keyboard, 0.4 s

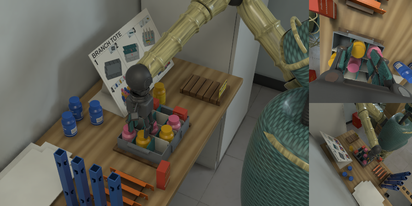R -59 1055 1034, -1 100 1, -88 -1 48, 51. Base. Camera 1187, -1 67 74, 100 1 0

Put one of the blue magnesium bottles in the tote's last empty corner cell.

> a75 r20 w28
